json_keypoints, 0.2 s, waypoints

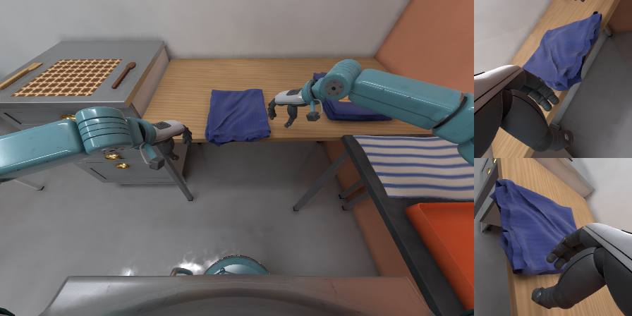R 608 -153 892, 11 -1 -99, 67 74 6, 44, tips 15 17 125, 21 76 125, 4 76 125. L 475 173 891, 10 0 -99, -91 41 -9, 44, tips 15 -18 124, 21 -77 125, 4 -76 125. Base. Head 0 55. Camera 171 0 1276, 57 0 -82, 0 -100 0
{"right": {"points": [594.7, -151.4, 1011.5, 586.3, -176.4, 890.1, 629.4, -129.2, 894.3], "thumb": [15.5, 17.1, 124.7], "index": [21.1, 75.8, 125.3], "middle": [4.0, 76.4, 125.1]}, "left": {"points": [462.9, 172.3, 1010.4, 446.1, 185.8, 888.1, 503.9, 159.4, 893.9], "thumb": [14.8, -17.7, 124.1], "index": [20.7, -76.6, 124.9], "middle": [3.9, -76.4, 125.3]}, "base": [0.0, 0.0, 0.000], "head": [0.001, 0.959]}

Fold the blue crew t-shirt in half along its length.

{"right": {"points": [602.7, -147.5, 1009.9, 591.9, -170.9, 888.4, 637.5, -126.1, 892.6], "thumb": [15.7, 17.1, 124.6], "index": [21.1, 75.7, 125.3], "middle": [3.9, 76.5, 125.1]}, "left": {"points": [482.0, 165.7, 1010.0, 463.4, 179.0, 888.0, 522.0, 153.5, 893.1], "thumb": [15.0, -17.7, 124.1], "index": [20.7, -76.7, 124.9], "middle": [3.9, -75.6, 125.2]}, "base": [0.1, 0.0, 0.000]}
